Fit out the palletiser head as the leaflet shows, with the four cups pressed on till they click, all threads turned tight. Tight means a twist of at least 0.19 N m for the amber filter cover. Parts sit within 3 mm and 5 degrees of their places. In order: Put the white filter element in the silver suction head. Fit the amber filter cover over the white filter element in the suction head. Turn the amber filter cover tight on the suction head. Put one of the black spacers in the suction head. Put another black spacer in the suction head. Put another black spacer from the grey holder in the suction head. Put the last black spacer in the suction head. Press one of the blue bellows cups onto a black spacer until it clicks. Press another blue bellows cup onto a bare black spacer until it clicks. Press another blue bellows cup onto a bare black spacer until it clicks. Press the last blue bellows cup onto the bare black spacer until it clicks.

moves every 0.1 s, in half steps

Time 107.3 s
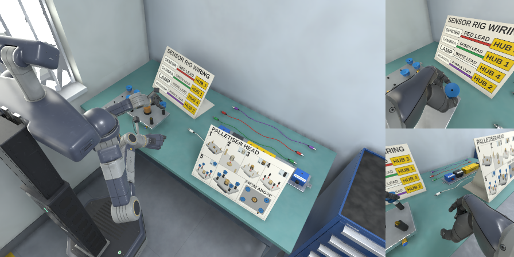C549 R466767460498576565600503500032t515514624i516579625m506543574r490540566l479539560e446742350 L469761517559580514524499403021t515478624i516429625m506455563r490457556l478458551e376748457

Lt499502500i500498500
Lt499503500i500497500
Lt499504500i500496500
L498496498t500505500i500495500m500501503r500502502l500501502
L496486497t501509500i500491500m500501507r500501504l500501503
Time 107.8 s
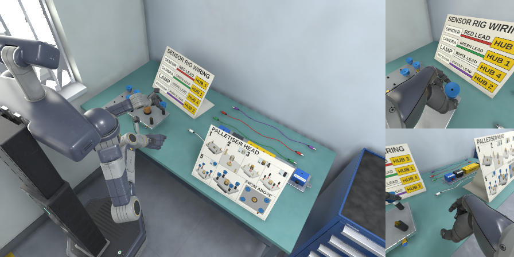C549 R466767460498576564600503500032t515514624i516579625m506543574r490540566l479539560e446742350 L469762517558580513524499403029t514484624i515424625m506456565r490458557l478458552e376748457

L496472499t501507500m500502508r500502507l501502505
L492456503m500500507l500501503
L479446509m500500504r500500504l501502504
L450458523m500500503r500500502
L424478538500498500500m500500502r500500502l501501503
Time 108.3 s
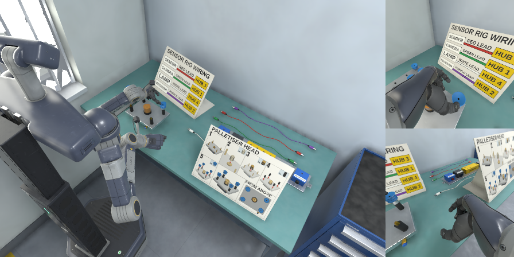C549 R466767460498576565600503500032t515514624i516579625m506543574r490540566l479539560e446742350 L461751521558580513524499403038t515490624i515417625m506457573r490459564l479461558e376748458

L413494544
L411502546502498500500r500500502
L411508546502496500500r500501501
L413510546500496502500r500501501
L413512546500496502500
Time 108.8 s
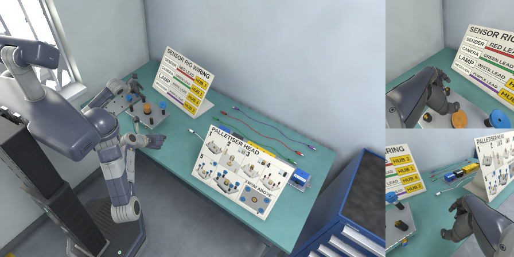C549 R466767460498576565600503500032t515514624i516579625m506543574r490540566l479539560e446742350 L437753534557581516527499404038t515490624i515417625m506456574r490460566l479461559e364754459

L413516546
L415522547500496500500
L417526547500496500500
L419530547502496500500
L423536546
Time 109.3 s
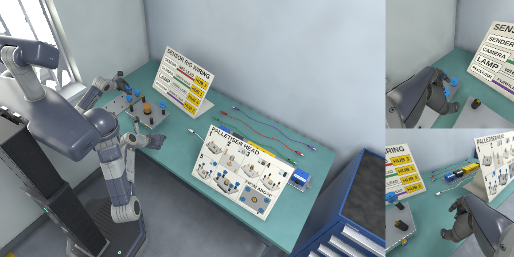C549 R466767460498576564600503500032t515514624i516579625m506543574r490540566l479539560e446742350 L414760547556581518530500405038t515490624i515417625m506456574r490460566l479461559e353758457

L436544542500498502500
L451550536500496502500
L472550524
L490544513
L499532506
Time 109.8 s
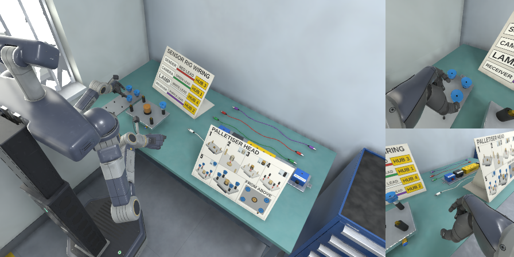C549 R466767460498576564600503500032t515514624i516579625m506543574r490540566l479539560e446742350 L406773555555581518531500405038t515490624i515417625m506456574r490460566l479461559e348759456

L504520503
L502510498
hold
hold
L500498500
hold
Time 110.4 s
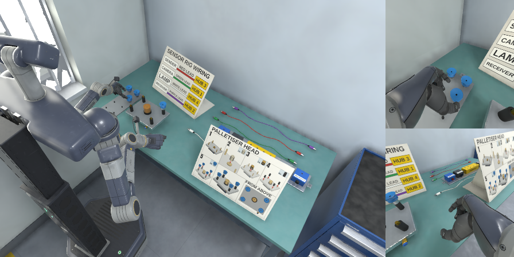C549 R466767460498576564600503500032t515514624i516579625m506543574r490540566l479539560e446742350 L406775555555581519532500405038t515490624i515417625m506456574r490460566l479461559e348759455

hold
hold
hold
L504510501
L510522503t500495500i500504500
L514534504t500490500i500509500m500500499r500500499
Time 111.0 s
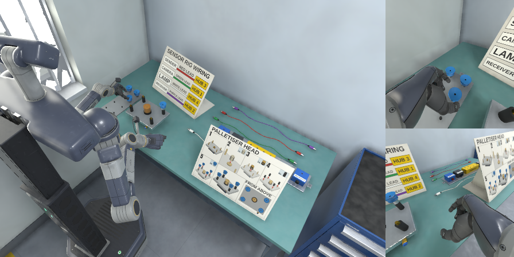C549 R466767460498576564600503500032t515514624i516579625m506543574r490540566l479539560e446742350 L408779556555581519532500405035t515488624i515419625m506456574r490460566l479461559e348759456

L516540504t500497500i500503500m499500500r499500500
L510532501t500496500i500505500m500500501r500500501
L504518501t500497500i500504500m500500501r500500501
L500508498t500497500
Lt500496500i500504500
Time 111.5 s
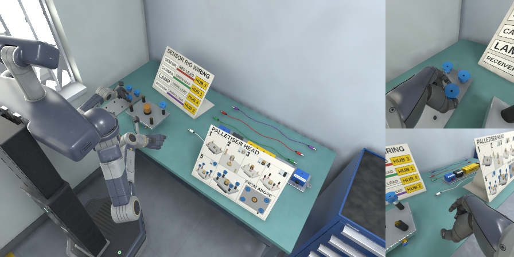C549 R466767460498576564600503500032t515514624i516579625m506543574r490540566l479539560e446742350 L410785556555581519532500405025t515481624i516427625m506457575r490460566l479461559e349759456

Lt500496500i500504500
L498500500i500504500
Lt500498500i500502500
Lt501484497i502516496m500500498r500500498l500500499
Lt503469490i504530489m500500497r500500497l500500497
Lt504461485i506537484m500500497
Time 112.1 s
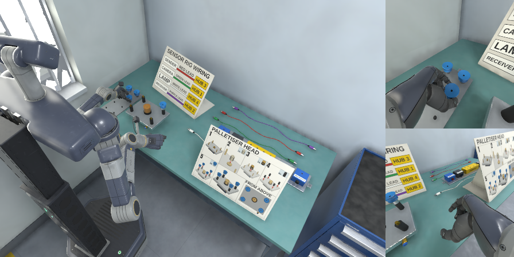C549 R466767460498576564600503500032t515514624i516579625m506543574r490540566l479539560e446742350 L410785556555581519532500405020t515478624i516430625m506457573r490460565l479461558e349759456

Li505536484m500500497r500500497
Lt504461485i506538483m500500497r500500497l501499498
Lm500500497l501499498
L500498498m500500497r500500497l501499498
Lm500500497r500500497l500500498
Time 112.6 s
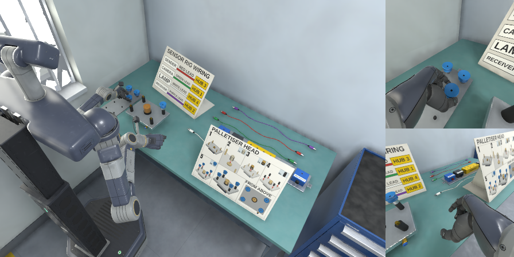C549 R466767460498576564600503500032t515514624i516579625m506543574r490540566l479539560e446742350 L410785556555581519532500405019t515477624i515430625m506456569r490460561l479460555e349759456

hold
Lm500500497r500499497l500500498
hold
L498492498
L498478498m500499498r499499499l500499499
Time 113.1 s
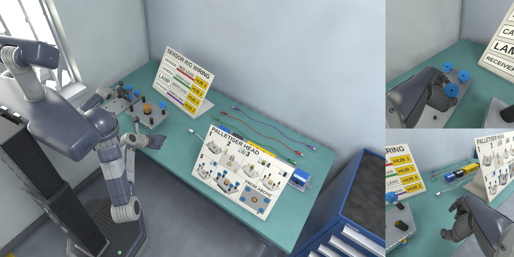C549 R466767460498576564600503500032t515514624i516579625m506543574r490540566l479539560e446742350 L410784556555581519532500405019t515477624i515430625m506456565r490459557l479460552e349759456

L501456496
L503434492500502498500
L515422478500506498500t503461484m500499499r500499499l500499499
L530420456500510500500
L543430437500512500500
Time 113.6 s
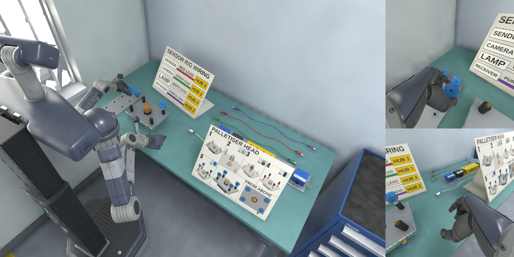C549 R466767460498576564600503500032t515514624i516579625m506543574r490540566l479539560e446742350 L416765549557581516527500404019t514477624i515430625m506455563r490458556l478458551e351758457

L551444426500514500500
L555454421500516500500
L558462419500516500500
L558470417500516500500
L558476415500518500500
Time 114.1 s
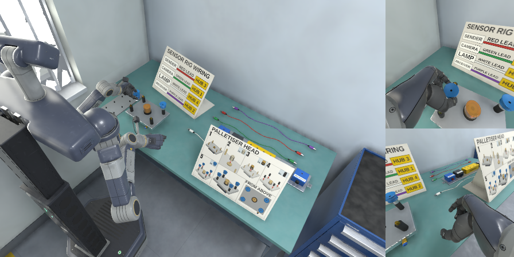C549 R466767460498576564600503500032t515514624i516579625m506543574r490540566l479539560e446742350 L432755527558581508512501401019t514477624i515430625m506455563r490458556l478458551e353758455

L560480414498518500500
L560484414498516500500
L558490417500514500500
L553494421500512500500
L546500430500510500500e516496486
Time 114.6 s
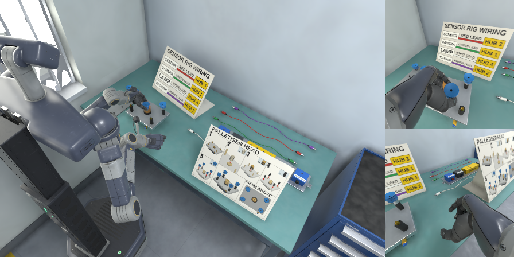C549 R466767460498576564600503500032t515514624i516579625m506543574r490540566l479539560e446742350 L448752504559581500499500400019t514477624i515430625m506455563r490458556l478458551e358757454

L538508443500508500500
L525514463498506500500
L511516481
L501514492
hold
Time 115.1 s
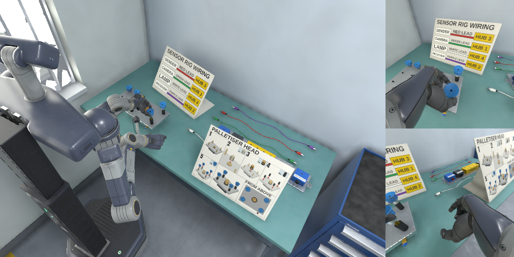C549 R466767460498576564600503500032t515514624i516579625m506543574r490540566l479539560e446742350 L453756497558581497496500400019t514477624i515430625m506455563r490458556l478458551e358757452

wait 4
L496498501t506462484r500499500
hold
hold
hold
L498500500
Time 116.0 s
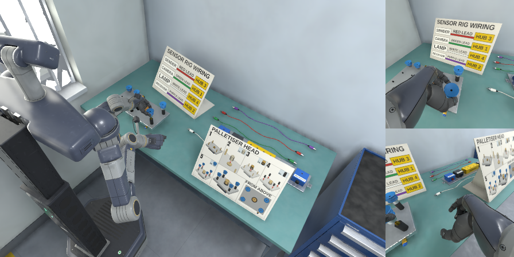C549 R466767460498576564600503500032t515514624i516579625m506543574r490540566l479539560e446742350 L453755497558581497495500400019t516476624i515430625m506455563r490457556l478458551e358757452

L498504498502500500500
L498508498
L498510498
L498510500
L498508500
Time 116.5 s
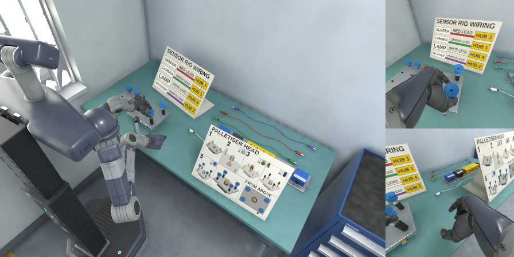C549 R466767460498576564600503500032t515514624i516579625m506543574r490540566l479539560e446742350 L453758497558581498495500400019t516476624i515430625m506455563r490457556l478458551e357757451

L498508500
L498508500
L496508499
L496510499t502462484
L498512500
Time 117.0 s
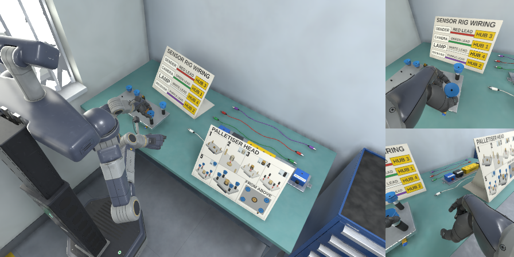C549 R466767460498576565600503500032t515514624i516579625m506543574r490540566l479539560e446742350 L453759497559581498495501400019t517476624i515430625m506455563r490457556l478458551e356757451

hold
hold
hold
L496508499
L496512499
L496516499
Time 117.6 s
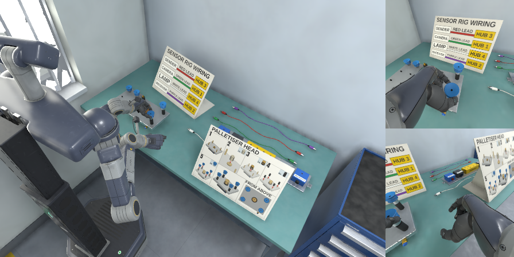C549 R466767460498576565600503500032t515514624i516579625m506543574r490540566l479539560e446742350 L453760497559581498495501400019t517476624i515430625m506455563r490457556l478458551e356758451

L496518499
L496520499
L496524499
L496526499t500463485i506539483
L496528499
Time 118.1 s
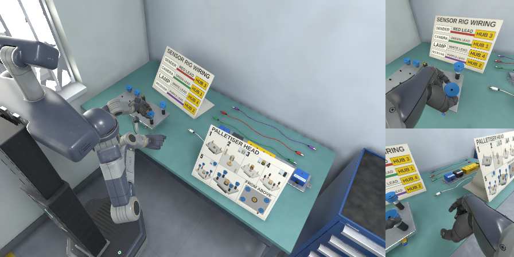C549 R466767460498576565600503500032t515514624i516579625m506543574r490540566l479539560e446742350 L453762497559580498495501400019t517476624i516430625m506455563r490457556l478458551e355758451

L498524500
hold
Lt502462484i505538483
hold
hold
L500508500t501465486i504535485
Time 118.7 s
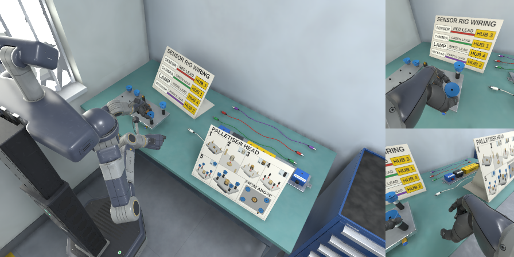C549 R465767460498576565600503500032t515514624i516579625m506543574r490540566l479539560e446742350 L453762497560580498495501400019t518476624i517430625m506455563r490457556l478458551e354758451

L500494500t500470490i503531489
L500492500t500474492i502527491
Lt501476493i503524492
Lt502478494i504522494
Lt502479494i504521494
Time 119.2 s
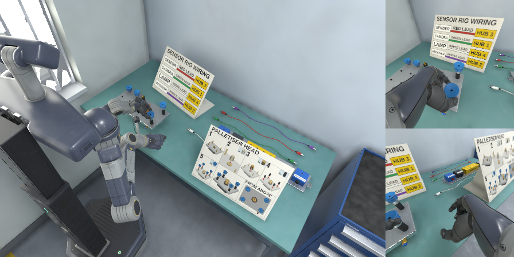C549 R466767460498576565600503500032t515514624i516579625m506543574r490540566l479539560e446742350 L453761497558581498496500400020t516477624i515430625m506455563r490457556l478458551e355758451

Lt502481495i503519495
L498502500i502519495
L498508500t501486497i501514497
Lt500495499i500505499
L498508500t500501500i501499500
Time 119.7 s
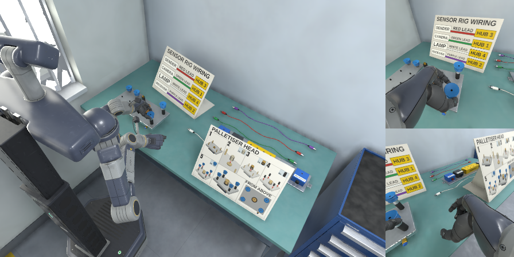C549 R466767460498576565600503500032t515514624i516579625m506543574r490540566l479539560e446742350 L453761497559581498495501400021t516478624i515429625m506455563r490457556l478458551e355758451

Lt500502500i501498500
Lt499503500i500497500
Lt500504500i500496500
L496498497t499505500i499495500m500501504r500501502l500501501
R496498497 L496486497t500509500i500491500m500501506r500501504l501502505
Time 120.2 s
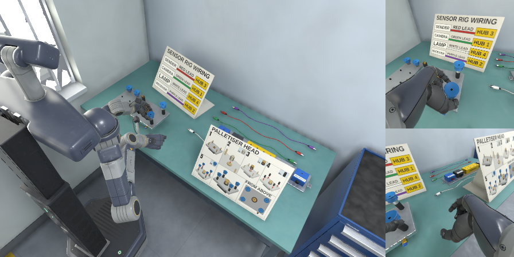C549 R466767460498576564600503500032t515514624i516579625m506543574r490540566l479539560e446742350 L453762497558581498496500400029t516483624i515424625m506455564r490458557l478459551e355758451

L496470501t499507500l500502504
L488454512i500495500m500500506r500502506l501502504
L478448527500498500500m500500505r500500504l500501505
L460462553500494500500m500501505
L443482575500490498500r500500502
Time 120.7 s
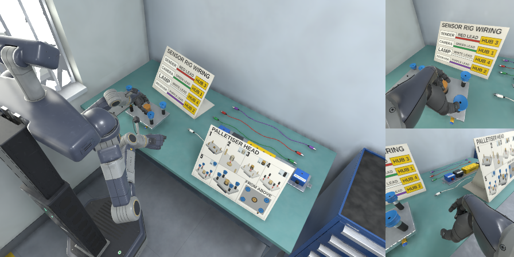C549 R466767460498576565600503500032t515514624i516579625m506543574r490540566l479539560e446742350 L447752506558581500499500400038t515490624i515418625m506456573r490458563l478461559e358757453

L436494584500490498500r500501503
L434500586500490498500
L436504586500488498500
L438506586500488498500
L440510586500486500500
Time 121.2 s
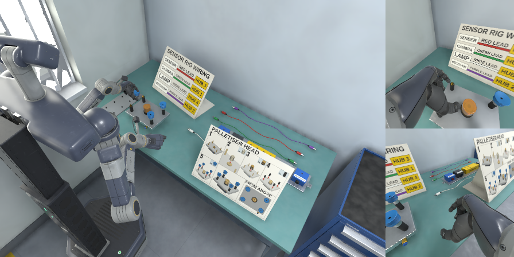C549 R466767460498576565600503500032t515514624i516579625m506543574r490540566l479539560e446742350 L430753530559580506509500400038t515490624i515418625m506457574r490460566l478461559e355757456

L440512586500486500500
L440514585500486498500
L440516585500486498500
L442520585502486498500
L441522587502486498500
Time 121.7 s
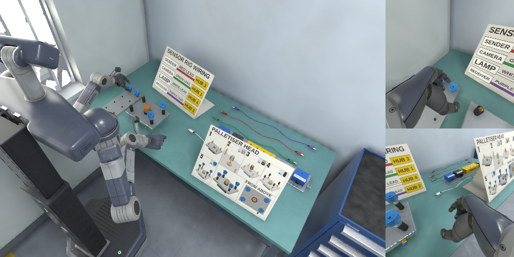C549 R466767460498576564600503500032t515514624i516579625m506543574r490540566l479539560e446742350 L414758555559580513522500402038t515490624i515418625m506457574r490460566l478461559e355756461

L444526585500488498500
L448532584500488500500
L455540577502490500500
L464544568502492498500
L479546550500492498500
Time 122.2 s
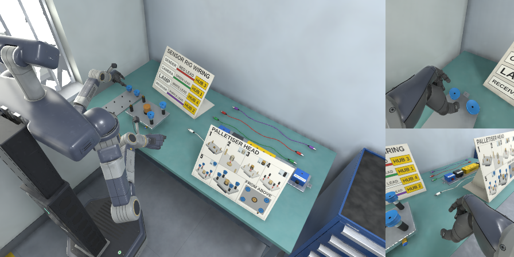C549 R466767460498576564600503500032t515514624i516579625m506543574r490540566l479539560e446742350 L402768576558579518531500405038t515490624i515418625m506457574r490460566l478461559e357754469

L494544529500494500500
L502536512
L505524505502498500500
hold
L500502498
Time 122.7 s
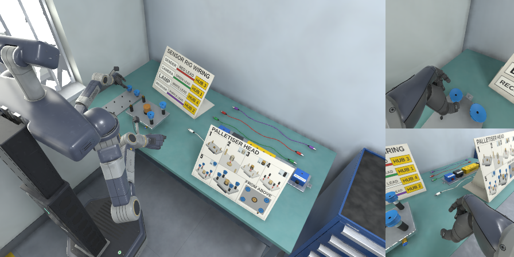C549 R466767460498576564600503500032t515514624i516579625m506543574r490540566l479539560e446742350 L402776580558579520533500406038t515490624i515418625m506457574r490460566l478461559e357753471

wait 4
L501500496
hold
hold
hold
L504510501
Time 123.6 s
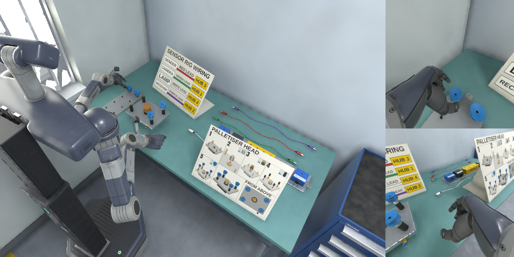C549 R466767460498576564600503500032t515514624i516579625m506543574r490540566l479539560e446742350 L403776579558579520533500406038t515490624i515418625m506457574r490460566l478461559e357753471

L510522501t500496500i500504500
L514530502t500491500i500509500r500500499l501500500
L514536504t500497500i500503500r499500500
L510530501t500496500i500505500r499500500
L506518501t500497500i500505500r500500501
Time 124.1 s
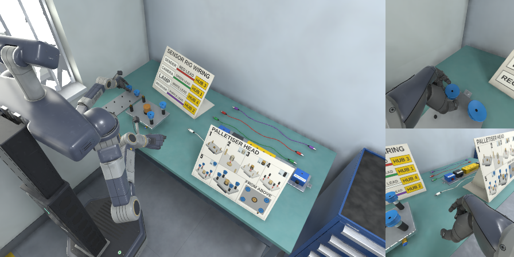C549 R466767460498576564600503500032t515514624i516579625m506543574r490540566l479539560e446742350 L406784580558579520533500405030t515484624i515423625m506457574r490460566l479461559e358753471

Li500505500
Lt500496500i500505500
Lt500496500i500505500
L498500498
Lt501494499i501507498r500500499
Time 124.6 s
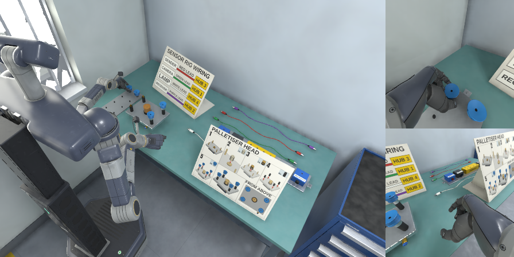C549 R466767460498576564600503500032t515514624i516579625m506543574r490540566l479539560e446742350 L407785580558579520533500406022t515480624i515429626m506457574r490460567l479461559e358753471

Lt502478495i503521494m500500498r500500497l500499498
Lt503465488i505534486m500500497l501500497
Lt504461485i505537484m500500497r500500497
L498496498t504460485i505537483m500500497r500500497l501500498
L498486498i505538483m500500497r500500497l500500498
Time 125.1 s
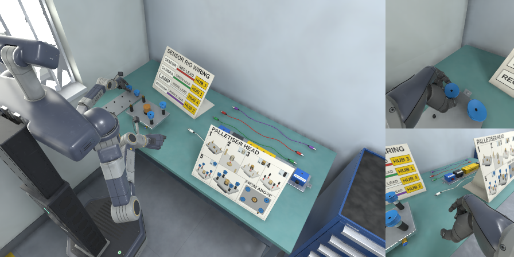C549 R466767460498576564600503500032t515514624i516579625m506543574r490540566l479539560e446742350 L406785580558579520533500406019t514478624i517431625m506457570r490460562l479461556e358753471

L498474500m500500497r500500497l500500498
L500454498m500500497r500500497l500500498
L503436494500502500500
L513422482500506500500t506461485m500500497r500499497l500499498
L523418467500508500500
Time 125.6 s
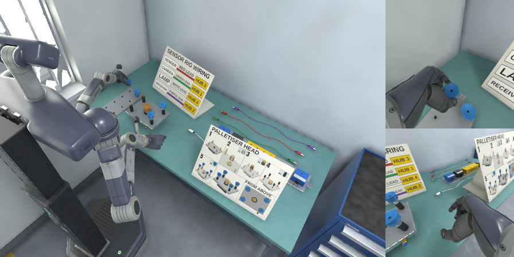C549 R466767460498576564600503500032t515514624i516579625m506543574r490540566l479539560e446742350 L409769578558579519530500405019t514477624i516431625m506457566r490459558l479460553e359752472

L535426452500510500500
L544438442498512500500m500499498r500499498l500499499
L549450436498512500500
L552460432500512500500
L555470427500514500500i505538483m500499499r499499499l500499499
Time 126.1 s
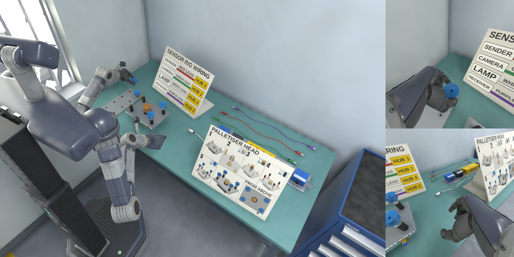C549 R466767460498576564600503500032t515514624i516579625m506543574r490540566l479539560e446742350 L422754560560579512520500402019t514477624i516431625m506456563r490458556l478459552e362752468

L557476427500512500500
L552486432500510500500
L545494440500508500500
L535504452500506500500
L527512463498506500500
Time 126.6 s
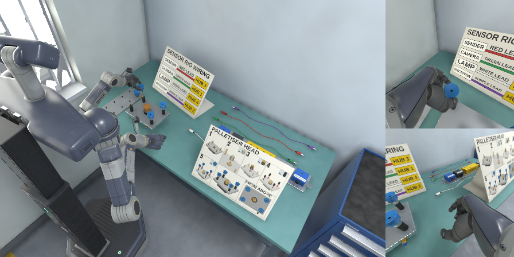C549 R466767460498576564600503500032t515514624i516579625m506543574r490540566l479539560e446742350 L435753544560580507512500401020t515478624i516431625m506455563r490458556l478458551e363753463

L513516478
L503514492
L498508498
hold
Lt506461484r500499500
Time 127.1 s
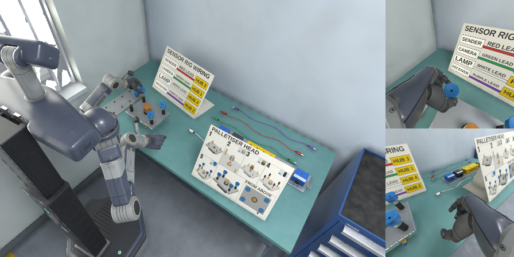C549 R466767460498576564600503500032t515514624i516579625m506543574r490540566l479539560e446742350 L436756542560580506511499401020t515478624i516431625m506455563r490458556l478458551e362754462

hold
hold
L498500500500500498500
L500504500
L500508498
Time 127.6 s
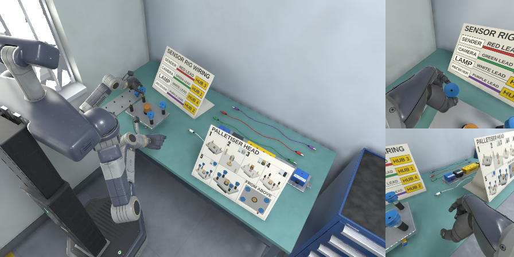C549 R466767460498576564600503500032t515514624i516579625m506543574r490540566l479539560e446742350 L437756542561579506511499401020t516477624i516431625m506455563r490457556l478458551e361754462

L498510498
L498510498
L498508500
L498508500
L496508499
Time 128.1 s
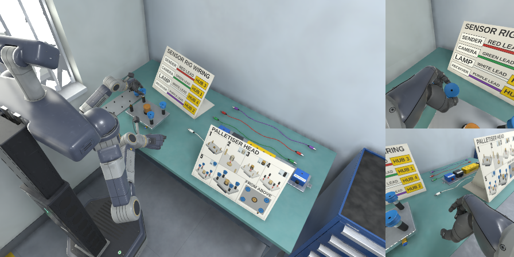C549 R466767460498576564600503500032t515514624i516579625m506543574r490540566l479539560e446742350 L437759542561579506511500401019t517477624i516431625m506455563r490457556l478458551e360755461

L496510497
L496514497
L498516498t502462485
hold
hold
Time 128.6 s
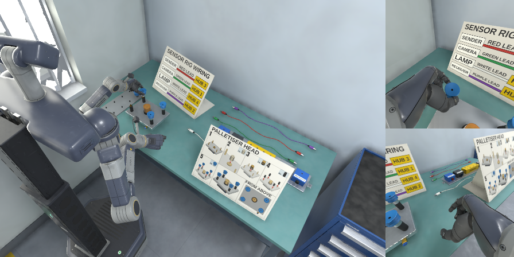C549 R466767460498576565600503500032t515514624i516579625m506543574r490540566l479539560e446742350 L437759543562578507511500401019t519477624i516430625m506455563r490457556l478458551e360755461

L496500497
L496488497
L498484498t500463485
L498482498
L498488498
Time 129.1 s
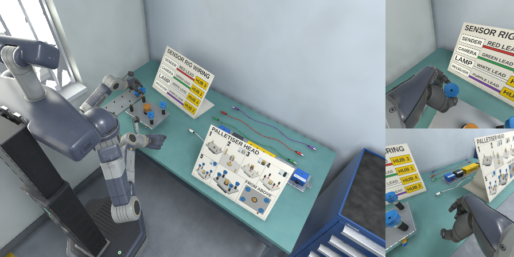C549 R466767460498576564600503500032t515514624i516579625m506543574r490540566l479539560e446742350 L437756542561579506511499401019t515477624i515430625m506455563r490457556l478458551e361754461

hold
L496498499
hold
hold
hold
L498500498
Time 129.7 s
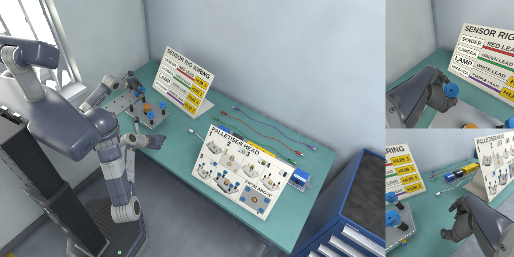C549 R466767460498576564600503500032t515514624i516579625m506543574r490540566l479539560e446742350 L437756542561579506511499401019t515477624i515430625m506455563r490457556l478458551e361754462

L497502495
L497506495
L496508497
L498508498
L498508500
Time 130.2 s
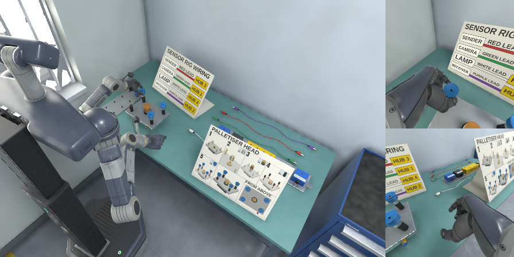C549 R466767460498576564600503500032t515514624i516579625m506543574r490540566l479539560e446742350 L436758542561579506511499401019t515477624i515430625m506455563r490457556l478458551e360755461

L498508500
L498508500
L498510498
L496512497
L496512497
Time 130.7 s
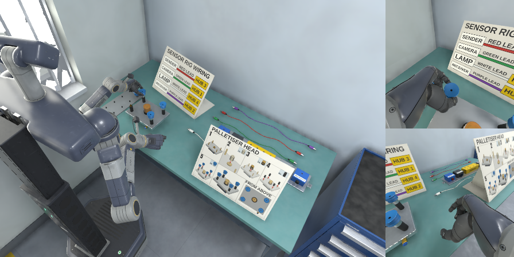C549 R466767460498576565600503500032t515514624i516579625m506543574r490540566l479539560e446742350 L436760542561579507511500401019t515476624i516430625m506455563r490457556l478458551e359755460

hold
L498510500
hold
hold
L496510499
L496514499
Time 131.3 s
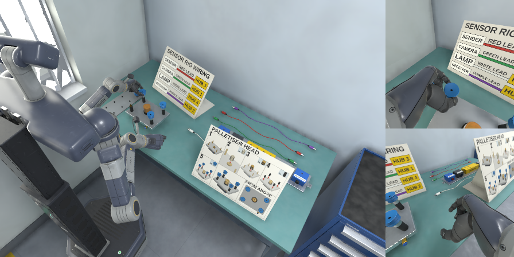C549 R466767460498576565600503500032t515514624i516579625m506543574r490540566l479539560e446742350 L436760542561579507511500401019t515477624i516430625m506455563r490457556l478458551e359755460

L496516499
L496520499
L496522499
L496524499
L496528499
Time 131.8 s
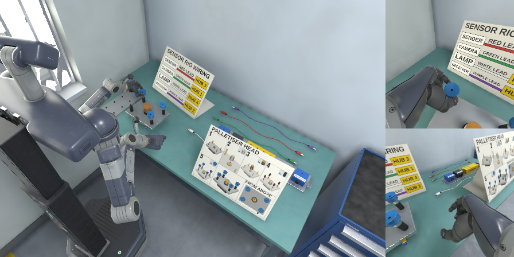C549 R466767460498576565600503500032t515514624i516579625m506543574r490540566l479539560e446742350 L436761542562578507511501401019t517477624i516430625m506455563r490457556l478458551e359755460

L496530499
L498528500
hold
L498524500
hold
Lt502462485
L498516500t501468489i505533487
